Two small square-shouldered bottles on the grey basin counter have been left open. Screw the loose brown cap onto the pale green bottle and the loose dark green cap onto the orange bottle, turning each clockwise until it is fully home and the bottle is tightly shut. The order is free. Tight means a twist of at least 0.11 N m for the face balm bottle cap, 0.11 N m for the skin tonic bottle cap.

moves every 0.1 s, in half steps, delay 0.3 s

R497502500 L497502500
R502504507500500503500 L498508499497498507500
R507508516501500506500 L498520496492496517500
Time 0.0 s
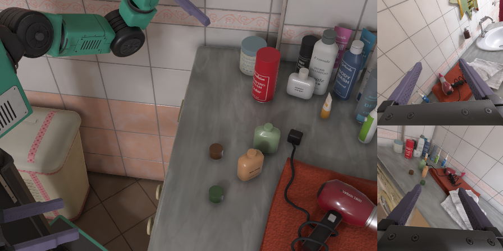C550 R444672338586528543550469420080e331692316 L513615407564517425425534444080e453673463

R516514531502500510500 L499542492482492532500
R526522547505500517500 L499562486474488551496
R535528562504500524500 L498578483469482567500
R542532572506500528500e593512490 L498590480467476576497
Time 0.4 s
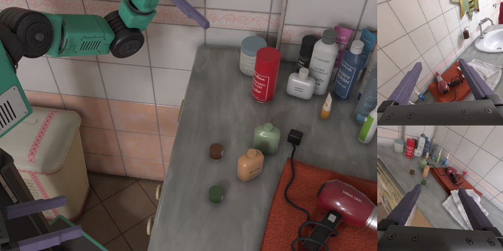C550 R445672340585529543551470419080e332692315 L513617407564518425424528442080e453673463

R544534576507502529500e602516508 L498596480467470582500
R542534578506502531500e603512519 L497598482471466584500
R539532573503502528500e596506524 L497596482473460584500
R535528565503502525500 L494596482477454582496
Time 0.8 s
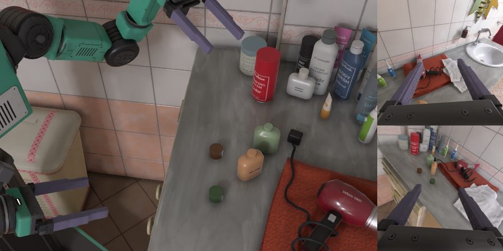C550 R453679354579543544555483418080e346693311 L513635402562534429434473430074e449679461

R527522553502502520500 L492596481480450579500
R517516537503502513500 L494596482483444579500e510500490
R508510519502500507500 L493596484487440577500
L491594482489434574496e517484498
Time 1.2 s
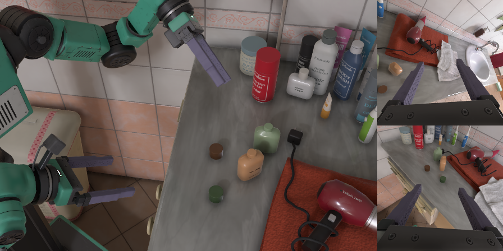C550 R461684368571555544556495417080e367695316 L512653399555554437480435426070e448681461

L491594482493430569500e521468509
R497500500500500500500 L491594485498426566500e527462504
L490592487504422562500e535462492
L490592487510418557496e539468477
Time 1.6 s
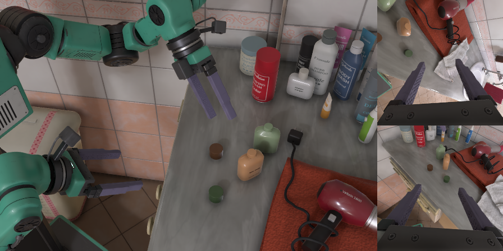C550 R464686373567559545556500417080e373694319 L511676394541579454557439445066e451679459

R497502500 L490592487515414551500e537486458
L490592487518414545500
L489592488520424536500
L489590491519440528500
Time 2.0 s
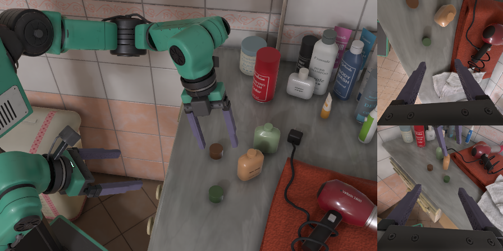C550 R464686373567559545555500417080e373694319 L510696392521595478597476490062e458672458

L492584494513458518500
L494578498508478509500
L496564499503492503500
L497544500
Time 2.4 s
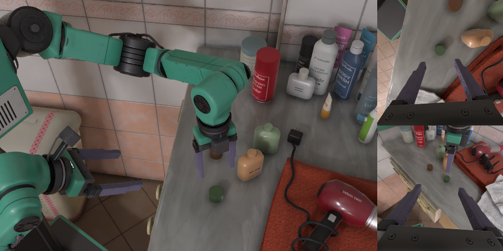C550 R464686373567559545555500417080e373694319 L508716389502600498592499539062e462675445

L497524500
L497510500
hold
hold
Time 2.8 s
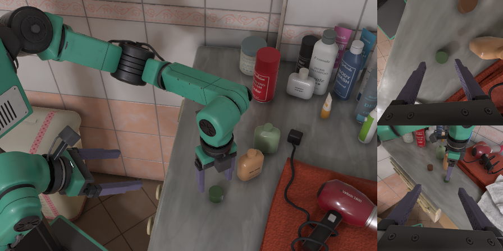C550 R464686373567559545556500417080e373694319 L508728389499600500589500545062e461679442

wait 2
R497502500
hold
L496500502
hold
R496502502
hold
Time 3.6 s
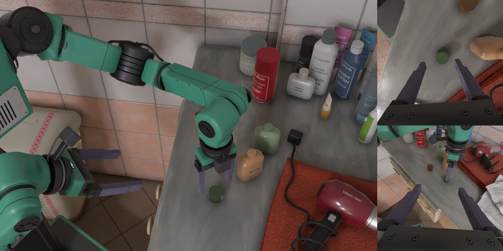C550 R464687373567559545556500417080e373694319 L508728389500600500589500545062e460679442

L497502500
L500510500
L500520500500500500495
L499530502
L499538502500500500494
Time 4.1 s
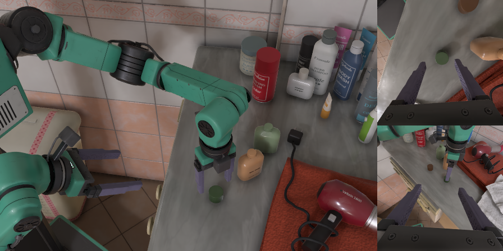C550 R464687373567559545556500417080e372694319 L508728389500600500589500545062e460679442

R497500500 L499540502498500499494
L499536502
L499526502501500498494
L497518500
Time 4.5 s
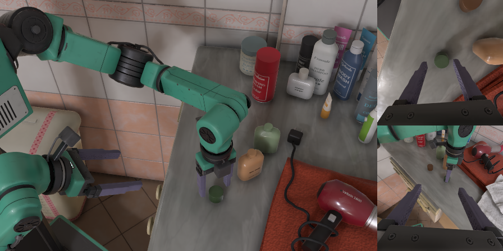C550 R464687373567559545556500417080e372694319 L508734389499600500589500545056e459680442

L498508499500500500494
hold
L499500502498500499494
hold
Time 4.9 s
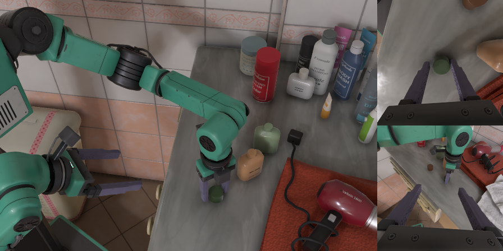C550 R464687373567559545556500417080e372694319 L508740389500600500589500545045e458682441

L499500502500498500494
hold
hold
L499486502500498500500
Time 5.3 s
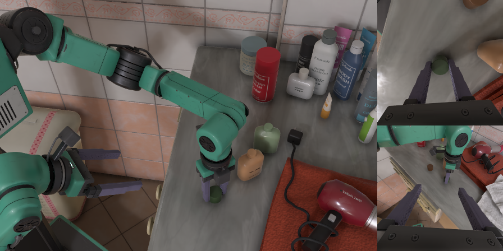C550 R464687373567559545556500417080e372694319 L508741389500600500589500545035e458682442

L500468503500496500500
L508444509500492500500
L517428517500486500500
L531418528500484500500
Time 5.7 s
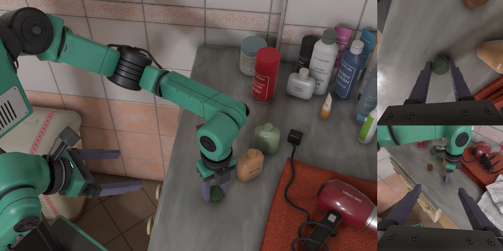C550 R464687373567559545556500417080e372694319 L508740389500600500589500546035e458681442

L544418538500482500500
L552430544500482500500
L555450547500482500500
L552472544501484498500
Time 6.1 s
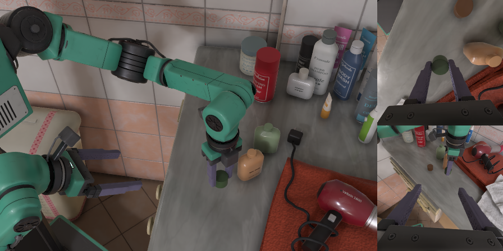C550 R464687373567559545556500417080e372694319 L512727392500600500585500552035e462677443

L547488538501486498500
L534498528501488498500
L519502518501492498500
L508502509
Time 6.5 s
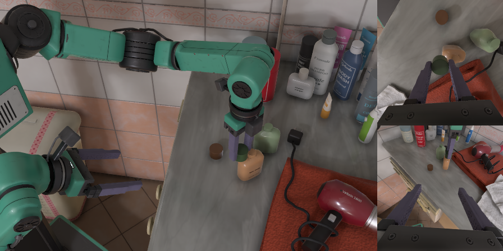C550 R464687373567559545556500417080e372694319 L525713402499600499577501564035e466669442

hold
hold
hold
hold
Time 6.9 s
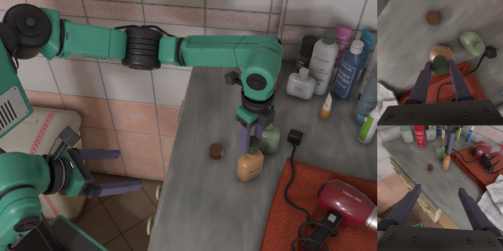C550 R464687373567559545556500417080e372694319 L530713407500600500573500569035e468667441

L498508499
L501514498
L502520501
L502520501
L500522500
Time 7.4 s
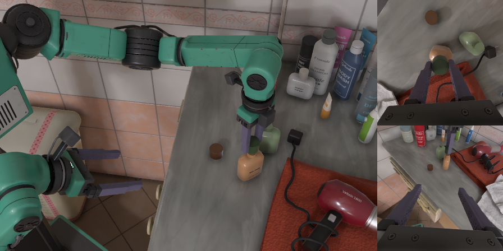C550 R464687373567559545556500417080e372694319 L530713407500600500573500569035e468667441

L497520500
L497516500
L497510500
hold
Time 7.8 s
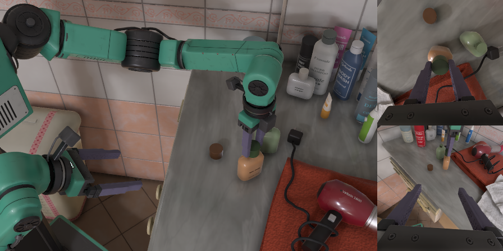C550 R464687373567559545556500417080e372694319 L531718407500600500573500569035e468668440

hold
L498508499500524500500
L498508499500554500500e498504499
L499508502500578500500e499502502
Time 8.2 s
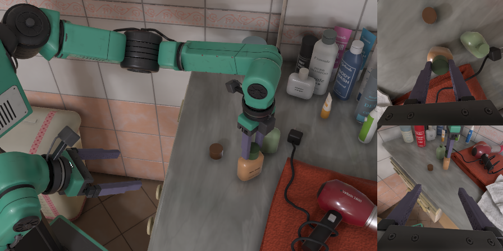C550 R464686373567559545556500417080e372694319 L531720407500600500573500569035e467668440

L498508499500594500500e500498503
L498508499500602500500e501496506
L498508499500606500500e501496506
L497508500500606500500e501496506
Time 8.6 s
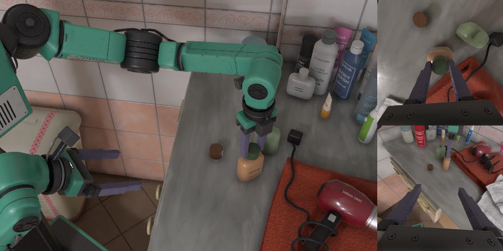C550 R464687373567559545556500417080e372695319 L531720406500600500591500540035e467668440

L497508500500604500500e499496504
L497508500500604500500e500498503
L497508500500604500500
L497508500500606500500
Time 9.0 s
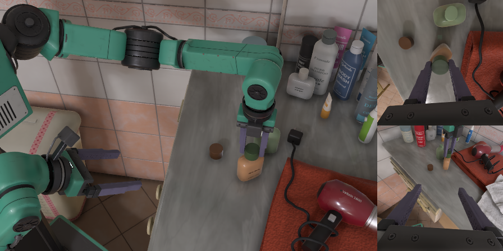C550 R464686373567559545556500417080e373695319 L531720406500600500594500466035e468667441

L497508500500606500500
L497508500500604500500
L496508502500604500500
L496508502500604500500
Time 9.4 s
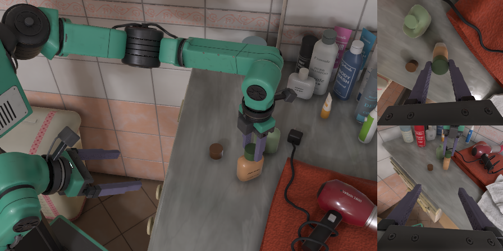C550 R464687373567559545556500417080e372695319 L531720406500600500545500411035e468665441

L496508502502602501500
L496508502502588501500
L496506502500568500500
L496506502500540500500
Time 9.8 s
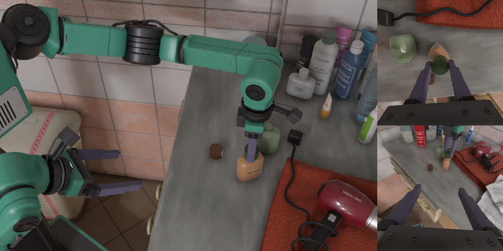C550 R464687373567559545556500417080e372695319 L531720406501600500470500404035e468664443

hold
hold
hold
R502508504 L495500503
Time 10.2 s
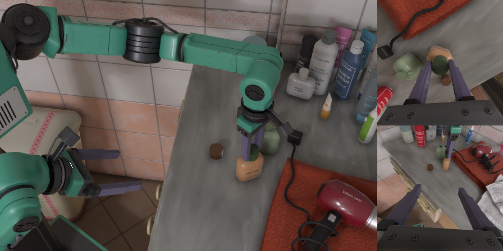C550 R464687373567559545556500417080e372695319 L531720406501600500428500430035e468663443

R509514508501500498500 L492494501502498501500
R516522513503502497500 L480486496502494501500
R520530516502502494500 L466478491500490500500
R525538520503502493500 L449476487498488499500
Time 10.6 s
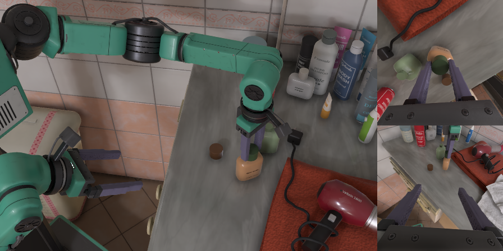C550 R464687373567559545556500417080e372695319 L530720406501600500428500431035e468663444

R528542523503502493500 L434478483499488502500e483512530
R531542525505502494500 L422484478499488502500e482512532
R531544525505500494500 L418492477499488502500
R532544524503500493500 L424498480499488502500
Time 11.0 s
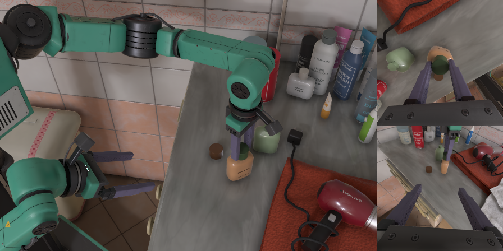C550 R470694377570555545555500416080e372697322 L522716404501600500433501426035e467664448

R532544524503502493500 L437498485500490503500
R532544524503502493500 L458498489502492501500
R532544524503502493500 L473498491
R532544524505502494500 L485500496
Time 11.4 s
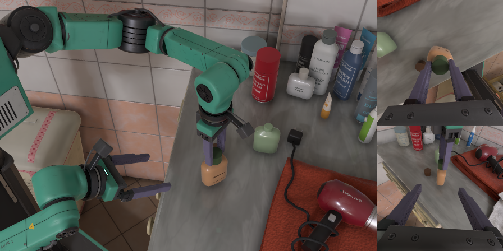C550 R478704382573551547554500416080e372698326 L507715400501600500440500420035e463665455

R531544522504502495500
R526540521502502494500
R523534519502502494500
R517524514504502495500
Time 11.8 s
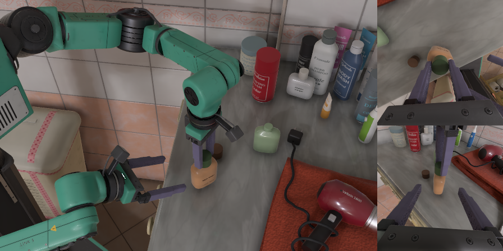C550 R486713388575546547553500415080e374699331 L502715398500600501442501419035e462665457

R511514509
R503508503
hold
hold
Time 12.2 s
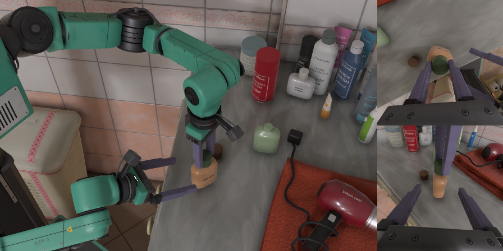C550 R491720391577543547552500415080e377699335 L502715398500600500442500419035e462665457

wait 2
R505510507500502500500
R513518513500504500500
R510512510
Re511490486
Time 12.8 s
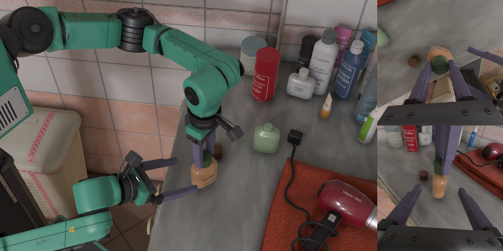C550 R491720391577543547552500415080e378699336 L502715398500600500442500419035e462665457

R500504503498500499494e514486476
R517518511501502498500e526486500
R528526520501504498500e532486521
R520518516e528484510
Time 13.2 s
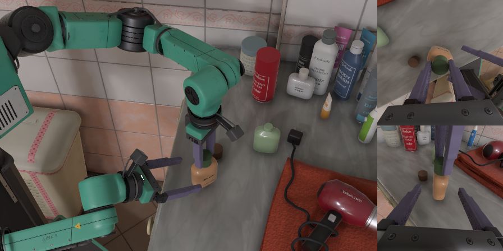C550 R494723393578543546551500414080e380698337 L502715398500600500442500419035e462665457

Re519486489
R503504503500500500494e518486487
R517512511e532478505
R529516518500500500494e542472521
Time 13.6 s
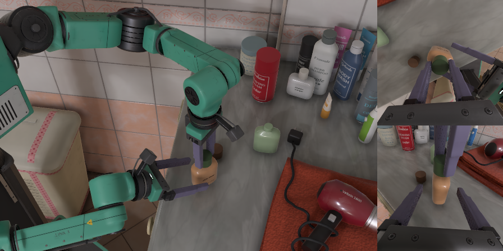C550 R498726396579542545549500413074e386694337 L502715398500600500442500419035e462665457

R526516519e538474520
R517512511500500500494e526480513
R507504501
R500500497500502500494
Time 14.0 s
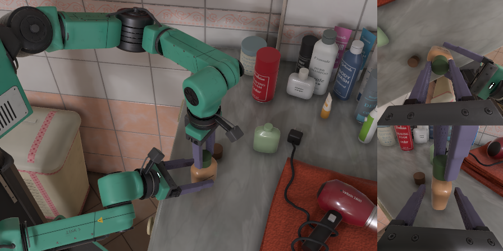C550 R503729399579542545549500413062e392690338 L502715398500600501442500419035e462665457

R496500499
R497500500500500500494
hold
R497500500500500500494 L497498500
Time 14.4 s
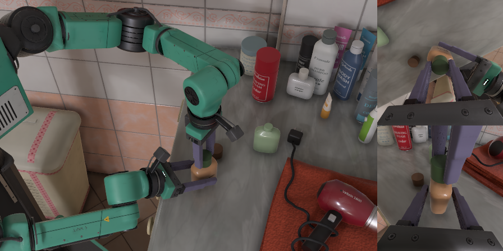C550 R505730400579542544549500413050e396687340 L502715398500600500442500419035e462665457

hold
R496500499501500498494
hold
hold
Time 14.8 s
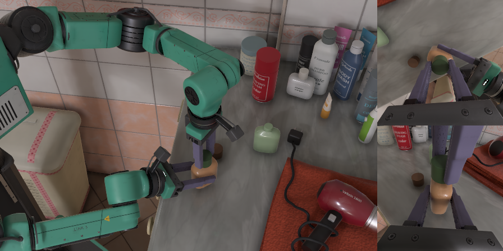C550 R505730400579543544549500413038e396687340 L502715398500600500442500419035e462665457

hold
L497498500500524500500
L496498502500552500500
L496498502500576500500
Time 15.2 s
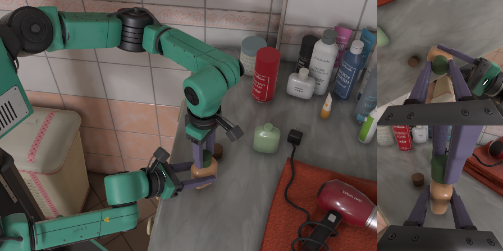C550 R505730400579542544549500413038e396687340 L502715398500600500442500419035e462665457

L496498502500594500500
R497500497500500500500 L496498502500602500500
L496498502502602501500
L495498503502602501500
